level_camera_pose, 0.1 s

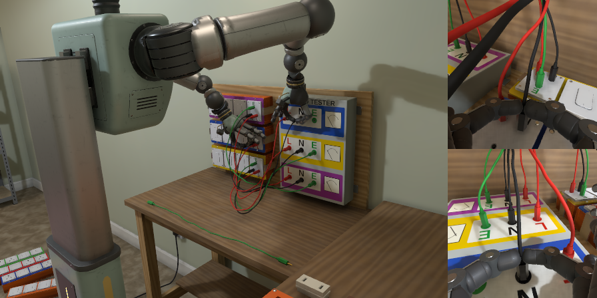R 241 303 1332, 5 95 30, -73 -17 66, 1, tips 0 -11 128, 23 82 143, 0 7 130, -23 81 144. L 70 430 1493, 52 84 -16, -60 50 63, 1, tips 0 11 129, 23 -87 140, 0 -7 131, -23 -88 140. Base. Camera 626, -2 28 96, 100 6 0
R560576583505595530427483566001t500500500i500500500m500500500r500500500 L518607623552584484440550563001t500500500i500500500m500500500r500500500 B500500500

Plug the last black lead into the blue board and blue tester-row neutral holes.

R562575585505595530427483566000t500511493i500496502m500482487r500497502 L520607626553583484440550563000t500494497i500498499m500509495r500499499
